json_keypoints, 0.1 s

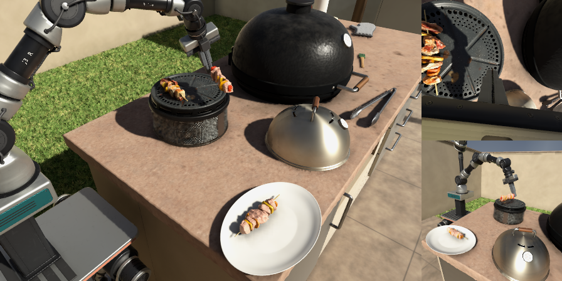R 736 -107 261, 41 9 -91, 85 -40 35, 2. Camera -66 -810 743, 60 52 -61, 65 -76 -1
{"arm": {"points": [686.2, -117.8, 369.9, 726.3, -103.0, 257.2, 745.1, -111.8, 264.9]}}

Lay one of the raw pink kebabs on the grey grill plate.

{"arm": {"points": [710.5, -60.0, 364.9, 749.4, -40.8, 252.6, 767.3, -46.7, 259.6]}}
